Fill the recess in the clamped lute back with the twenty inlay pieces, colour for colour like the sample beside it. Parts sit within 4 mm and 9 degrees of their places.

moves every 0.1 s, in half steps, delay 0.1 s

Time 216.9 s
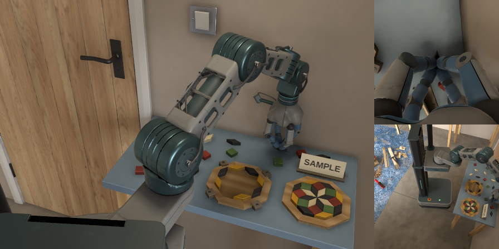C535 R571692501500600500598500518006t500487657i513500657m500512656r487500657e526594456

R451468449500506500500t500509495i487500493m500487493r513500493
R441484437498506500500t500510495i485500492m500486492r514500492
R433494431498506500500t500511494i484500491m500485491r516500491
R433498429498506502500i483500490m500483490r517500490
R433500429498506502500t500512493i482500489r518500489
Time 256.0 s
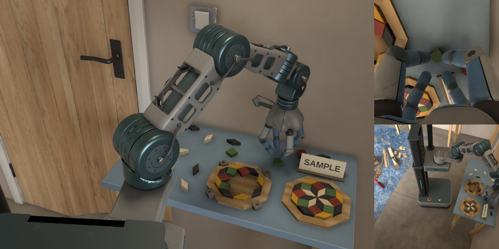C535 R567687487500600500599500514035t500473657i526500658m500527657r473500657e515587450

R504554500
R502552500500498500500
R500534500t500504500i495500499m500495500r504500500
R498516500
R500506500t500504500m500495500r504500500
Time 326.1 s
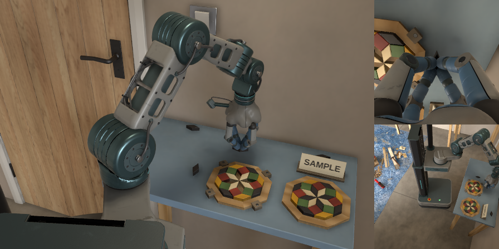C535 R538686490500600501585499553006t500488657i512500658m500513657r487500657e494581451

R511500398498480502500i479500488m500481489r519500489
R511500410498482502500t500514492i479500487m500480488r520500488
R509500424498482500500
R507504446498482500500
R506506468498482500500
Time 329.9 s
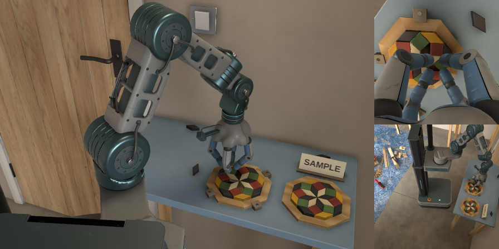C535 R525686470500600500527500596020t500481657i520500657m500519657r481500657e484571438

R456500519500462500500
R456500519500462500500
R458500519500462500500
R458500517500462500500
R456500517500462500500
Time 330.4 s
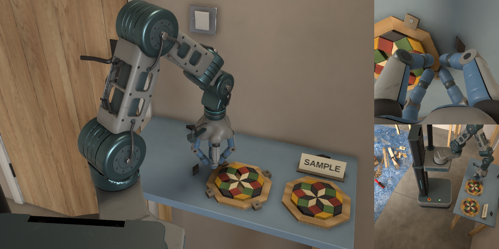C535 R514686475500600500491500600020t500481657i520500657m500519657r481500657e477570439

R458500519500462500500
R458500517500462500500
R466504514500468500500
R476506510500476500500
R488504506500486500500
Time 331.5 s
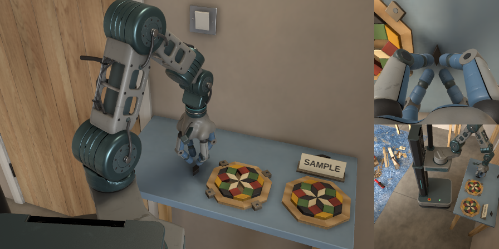C535 R502689479500600500457500590020t500481657i520500657m500519657r481500657e472570441

R500530498t500505500i495500500m500496500r504500500
R500516498
R500506500t500505500i495500500m500496500r504500500
Rt500505500i495500500m500496500r504500500
Rt500500499i500500499m500501500r504500500
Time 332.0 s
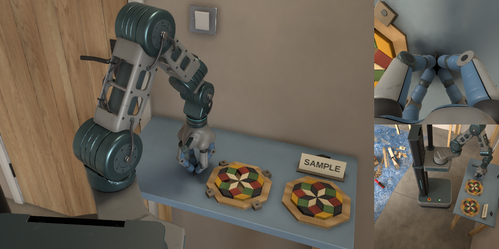C535 R503696479499600500459500591012t500485658i516500658m500516657r484500657e475573445

R500502500t500502499i498500499m500499500r501500500
Rt500506497i491500495m500492496r506500496
R500500500t500506498i491500496
R500486500r506500497
R504472500500498500500t500505497i492500496m500492496r507500496
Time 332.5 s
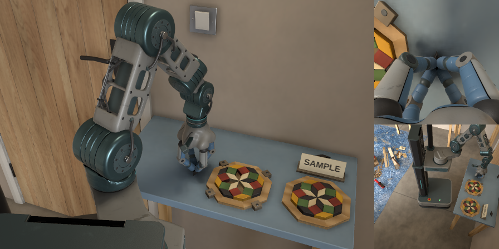C535 R502695479499600500459500591006t500488657i513500657m500513657r487500656e475573445

R520458494500492500500t500506497i490500495m500491495r508500496
R540456487500484500500m500490494r509500495
R560470481500480500500t500507496i488500494m500489494r511500494
R572484479498480500500t500508496i487500493m500487493r512500494
R576494479498480500500t500509495i486500492r513500493
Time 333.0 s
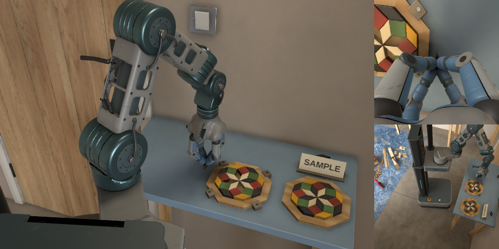C535 R512686476500600500448499586006t500488657i512500657m500513657r487500656e476570440

R576498477500480500500t500510495i485500492m500485492r514500493e542510499
R574500477500480500500t500511494i483500491m500484491r515500491
R568500479500480498500i482500490m500483490r516500491
R552504485500480498500t500512493i481500489m500482489r517500490
R532508492500482500500t500513493i480500488m500481489r518500489
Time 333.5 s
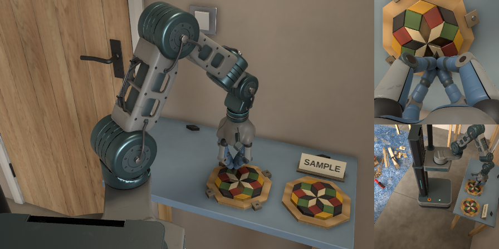C535 R531686471500600500433500574006t500488657i512500657m500513657r487500656e488572440

R514506496500488500500
R504502500
hold
R498500500500500498500
hold
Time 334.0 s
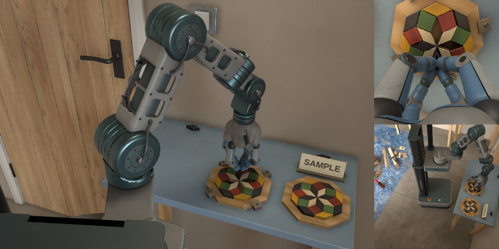C535 R534687470499600500428500569006t500488657i512500657m500513657r487500656e491572440

hold
R500508498
R500518496500502500500
R500520498
R500518500
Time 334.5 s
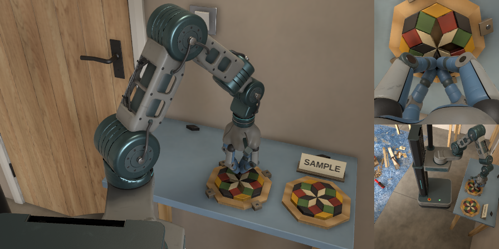C535 R534690469500600500428500570006t500488657i512500657m500513657r487500656e492573440

R500516500
R500514500
R500508500
hold
hold
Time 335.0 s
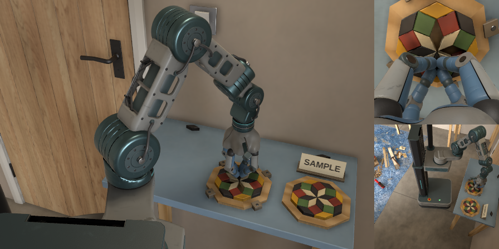C535 R534693469500600500428500570006t500488657i512500657m500513657r487500656e494574442

R500500500i481500488
Rt500508495i486500492m500486492r513500493
Rt500501499i497500498m500496498r503500498
Rt500495501i504500501m500503501r496500501
Rt500494501i505500501m500504501r495500501
Ri505500501m500505501
R500498500t500498500m500503500
R500486500m500501500
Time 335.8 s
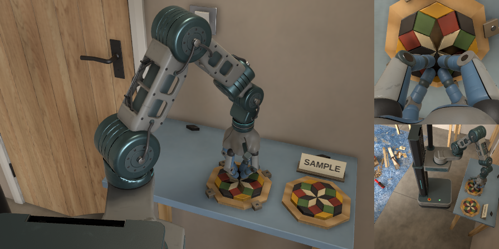C535 R534693469500600500428500570015t500483658i517500658m500517657r483500657e494574442

R498472502t500494500i506500500m500506500r494500500
R486462516498496502500t500482500i518500500m500518500r482500500
R470460536496492504500t500475500i528500500m500528500r472500500
R451472561496490504500t500471500i535500500m500535500r465500500
R437486577496490504500t500464500i538500500m500538500r462500500
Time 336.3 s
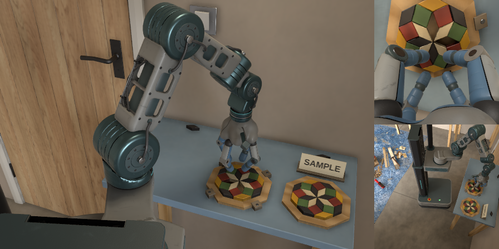C535 R531685473499600499426500568049t500465658i533500658m500533658r467500658e489572441

R429496585494490504500t500462499i537500499m500537499r463500499
R429500585494492504500t500474499i526500499m500526499r474500499
R429502585496492504500
R431500585496492504500
R431500585496490504500
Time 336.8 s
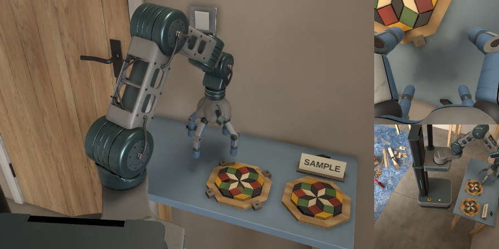C535 R513684495496600493421501561141t500419657i580500658m500580658r420500657e482576452

R433500581496490504500
R439500573498490504500
R451500561498492504500
R467502542498492504500
R478502526498492504500
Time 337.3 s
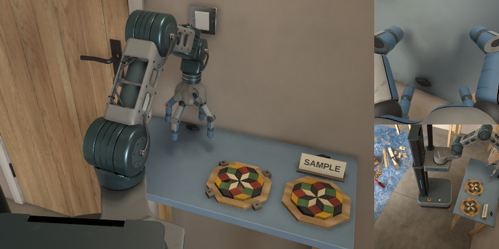C535 R496684515494599489416501554143t500419657i581500658m500581657r419500657e477583464

R490500512498494504500
hold
hold
hold
R500526500
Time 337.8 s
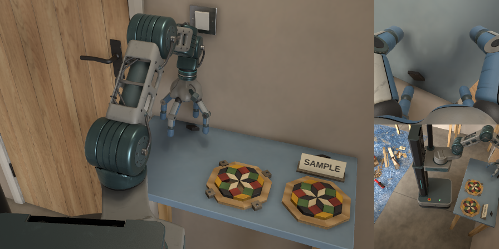C535 R493684519492599487414500551143t500419657i581500658m500581657r419500657e477586467

R500552502
R500548502
R500528500
R498512496502500498500
R494504494
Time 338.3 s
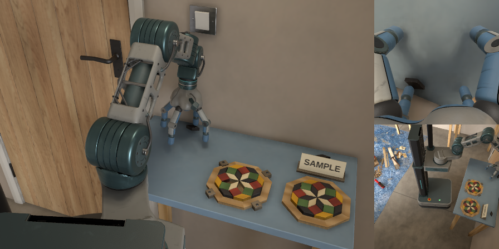C535 R493692519492599487414500551143t500419657i581500658m500581657r418500657e478590470

R490502488
R486502480e484494490
R484500476r502500501
R480500476r503500501
R484502478
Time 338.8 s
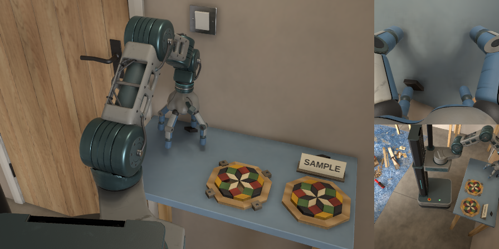C535 R490693515493599488414500551144t500419657i581500658m500581657r416500657e475587467

R484502480r503500501
R490500486r504500501
hold
hold
Rr503500501
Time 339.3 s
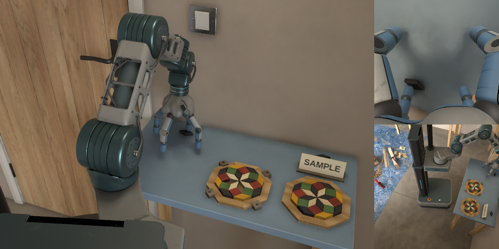C535 R487693511493599488414500551144t500419657i581500658m500581657r418500657e472585465

R500502500
R500498500r502500501
R500480500
R500466500500498502500
R504468506502486502500r499500500
R506480510504476502500t500508500i493500500m500493500r505500499
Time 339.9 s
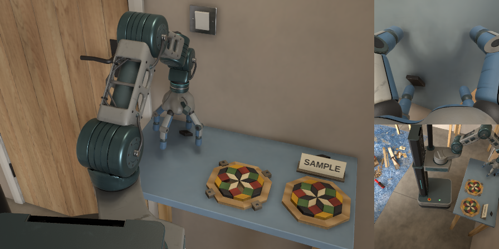C535 R487689511492599488414500550144t500419657i581500658m500581657r421500658e472583463

R506490514506472500500t500513500i488500500m500488500r509500499
R506494516506470500500t500513500i488500500m500488500r510500499
R508498516506470500500t500512500i489500500m500488500r511500500
R510500518504472500500t500513500i488500500m500488500r512500500
R508498518504472500500t500512500i488500500m500488500r512500500
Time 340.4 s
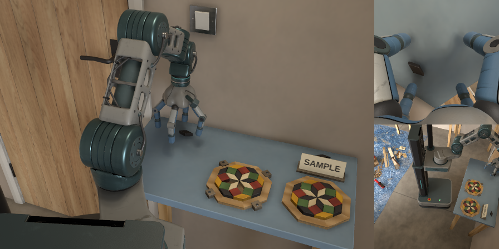C535 R489686515495599491404497527115t500434657i569500658m500568657r431500657e473582463

R506498516506472500500t500512500i489500500m500488500r512500500
R508500516506472500500t500512500i488500500m500488500r512500500
R510500516506472500500t500512500i488500500m500488500r512500500
R508500518506470500500t500512500i488500500m500488500r512500500
R508500518506470500500t500512500i488500500m500488500r512500500
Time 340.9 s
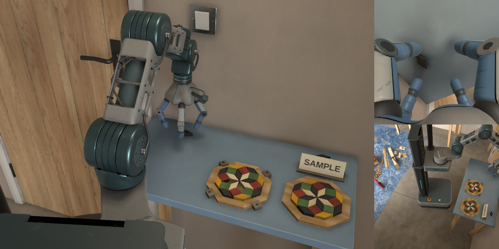C535 R492686519497600494400497500077t500454657i551500658m500550658r449500658e474583465

R508500516504472498500t500512500i487500500m500488500r512500500
R508500516504472498500t500512500i487500500m500488500r513500500
R508500518506470498500t500512500i487500500m500488500r513500500
R508500518506472498500t500511500i487500500m500488500r513500500
R508504516504474498500t500505500i487500500m500487500r512500500
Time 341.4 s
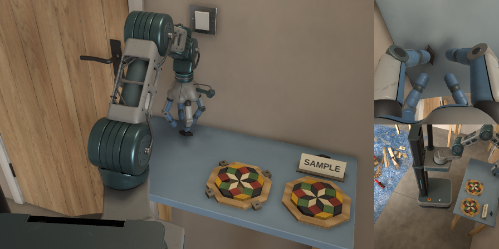C535 R494686524499600498404498472040t500473658i532500658m500532658r468500658e476584466

R506506512502478498500t500503500i494500500m500494500r506500500
R504504506502488500500i495500500m500495500r505500500
R502502502t500504499i497500498m500497498r503500498
Rt500501499i498500499m500498499r502500499
Rt500499500m500499500r501500500
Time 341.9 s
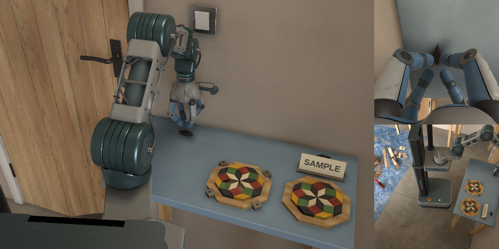C535 R495687527500600500409500458021t500481657i520500658m500521657r480500657e477585467

R500506500t500499501
R498526498
R498544496
R498540498500502500500
R500528498t500506500i496500501m500495500r505500500
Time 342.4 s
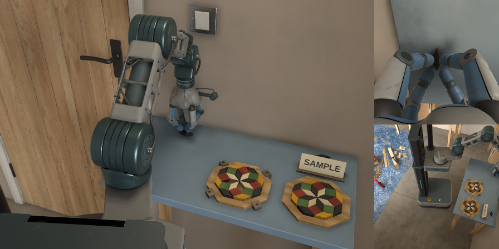C535 R495693526500600500409499458020t500481658i519500657m500520657r480500657e477587469

R500514500
R500506500t500506499i496500500m500495500r505500500
Rt500502500i494500500r505500500
Ri499500500m500500499r505500500
R500502500t500504498i494500497m500493497r506500497
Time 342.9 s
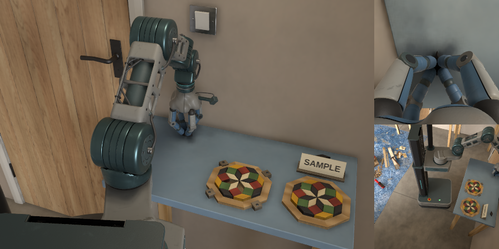C535 R495696526500600500409500459011t500486658i515500658m500516658r486500658e478589470

Rt500506497i492500495m500491496r507500496
R500500500t500506497i490500495r507500496
R500486500t500505498m500491496r507500496
R502470496500502500500t500506497i490500495m500490495r509500495
R512458478500514500500t500507497i489500495m500489495r510500495
R523456458500526500500t500508496i488500494m500488494r511500494e494466462
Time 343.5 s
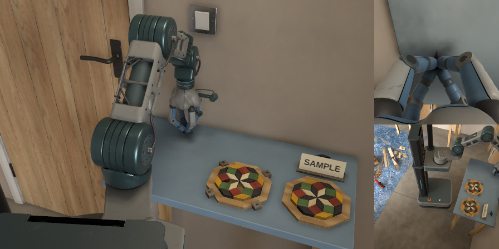C535 R495692526500600500408500460006t500488657i513500657m500513657r488500657e477587469

R537470438500534500500t500509495i487500493m500487493r512500493
R543484421500536500500i486500492m500486492r514500492
R551494415498538500500t500510494i485500491m500485491r515500491
R551498413498538500500t500511494i483500491m500483491r516500491
R549500415498536500500t500512494i482500490m500482490r517500490
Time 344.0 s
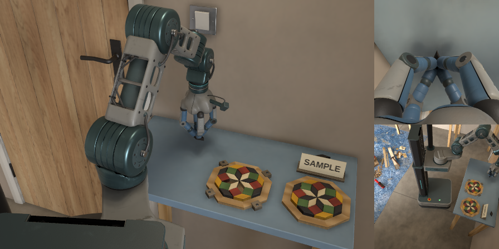C535 R506686507500600500400500492006t500488657i513500657m500513657r488500657e478578457

R549500413498536500500t500513493i481500489m500481489r518500489
R549500413498538500500i480500488m500480488r519500488
R549500415500538500500
R549500415500536500500
R549500413498536500500
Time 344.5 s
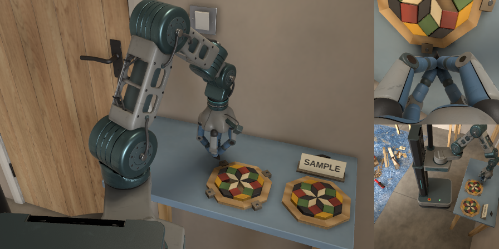C535 R519686484500600501404500527006t500488657i513500657m500513657r488500657e483572445

R549500413498538500500
R549500415498538500500
R545500423498536500500
R537500438500536500500
R525504456500532500500
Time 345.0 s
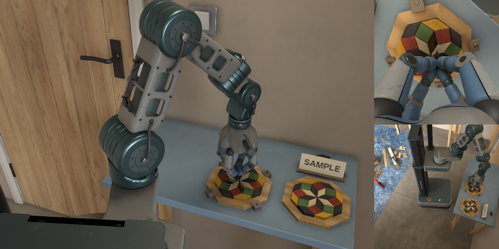C535 R532686462500600500418500558006t500488657i513500657m500513657r488500657e489569436

R516506474498524500500
R506506488498512500500
hold
hold
hold
hold
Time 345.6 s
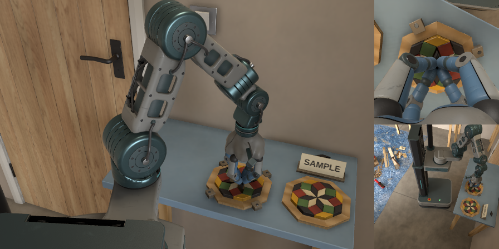C535 R534687457500600500427500569006t500488657i513500657m500513657r488500657e491569433

hold
R500508500
R500518500
R500520500
R500518500
R500516498
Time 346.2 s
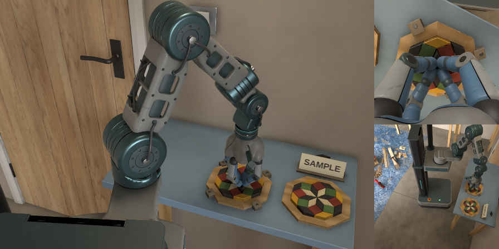C535 R534690457500600500427500569006t500488657i513500657m500513657r488500657e493570435

R502514500
R500508500
R500504500
hold
hold
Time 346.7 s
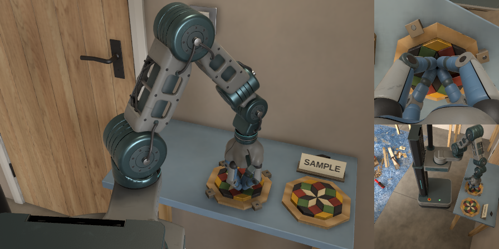C535 R534693457500600500427500569006t500488657i513500657m500513657r488500657e495571436

hold
Rt500509495i485500492m500485492r514500492
Rt500501498i496500497m500496497r503500497
Rt500495500i503500500m500503500r495500500
Rt500494501i505500501m500504501r494500501
Rt500494501i505500501m500505501
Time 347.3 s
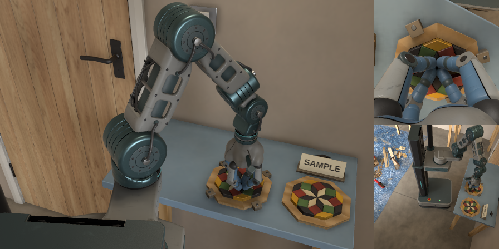C535 R534693457500600500427500569009t500486657i514500657m500514657r486500656e495571436

R500496500t500498501m500503501
R500484500i501500500m500501500r499500500
R502470500t500494500i506500500m500506500r494500500
R514454506498502502500t500482500i518500500m500518500r482500500
R530446512t500473500i528500500m500529500r471500500
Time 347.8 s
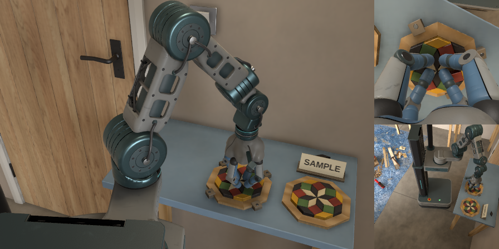C535 R535688457500600500427500569023t500479658i521500658m500521658r479500657e493570434

R552448519496500504500t500469500i535500500m500535500r465500500
R572456527496498504500t500464499i538500499m500538499r462500499
R584468533496500504500t500464499i537500499m500537499r463500499
R590480535496500504500
R590490535496500504500e572538527
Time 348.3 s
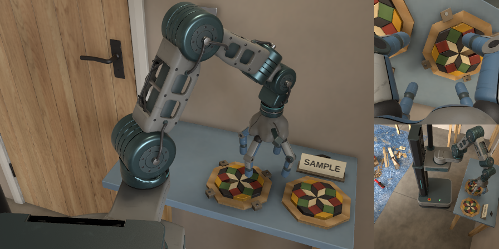C535 R552677463497600496428500569129t500425658i573500658m500573658r427500658e499571436

R592498535498500504500e574546527
R590502535498500502500r498500500
R590502533498500502500
R590504533498500502500
R588510533498500502500
